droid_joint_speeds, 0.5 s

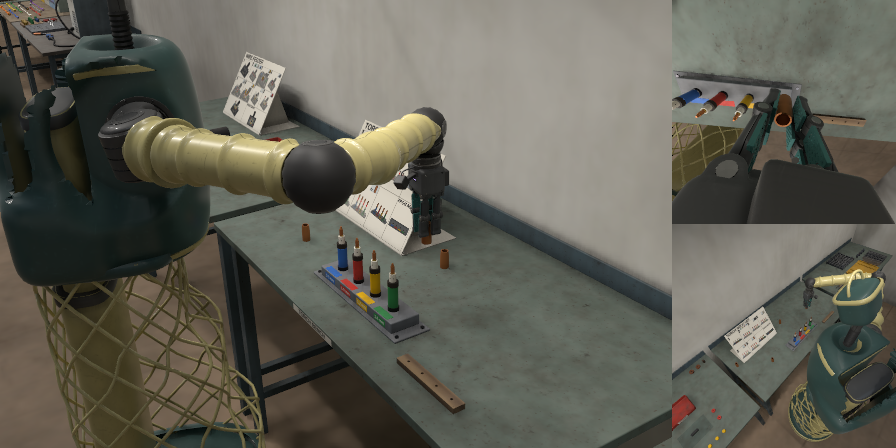R joints 101 56 74 115 93 82 -131, 671 -253 243, 1 0 -100, 15 -99 0, 21. Torso joints 793. Base. Camera 252 -1682 957, 13 89 -43, 98 -17 -5

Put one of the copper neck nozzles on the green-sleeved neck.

[0.00, 0.17, -0.04, 0.34, -0.08, -0.01, 0.07, 0.90, -0.005, 0.000, 0.000, 0.000]
